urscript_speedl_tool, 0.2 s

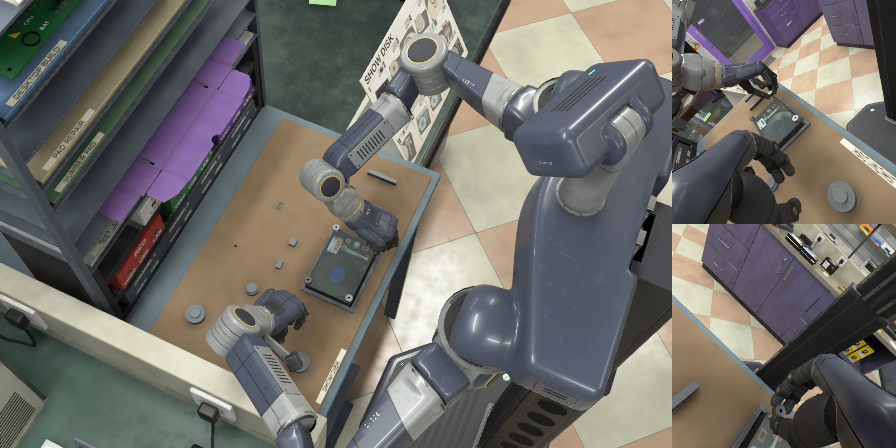R 122 1415 742, 1 100 0, 96 -1 -27, 6, tips 15 36 124, 24 57 126, 6 58 126, -10 41 59, -21 40 54. L -56 1375 525, 0 100 0, -58 0 -81, 24, tips 15 -27 124, 24 -66 125, 7 -66 125, -10 -40 66, -21 -39 60. Base. Camera 2359, 2 88 48, 100 -3 0

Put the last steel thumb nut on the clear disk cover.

speedl(in_tool([-0.002, -0.007, 0.013, -0.10, -0.06, 0.00]), a=5) # right
rq_move(255) # right
set_thumb([0.000, 0.000, 0.000]) # right
set_index([0.000, 0.000, 0.000]) # right
set_middle([0.000, 0.000, 0.000]) # right
set_ring([0.000, 0.000, 0.000]) # right
set_little([0.000, 0.000, 0.000]) # right
speedl(in_tool([0.000, 0.000, 0.000, 0.00, 0.00, 0.00]), a=5) # left
rq_move(191) # left
set_thumb([0.000, 0.000, 0.000]) # left
set_index([0.000, 0.000, 0.000]) # left
set_middle([0.000, 0.000, 0.000]) # left
set_ring([0.000, 0.000, 0.000]) # left
set_little([0.000, 0.000, 0.000]) # left
set_base([0.000, 0.000, 0.00])
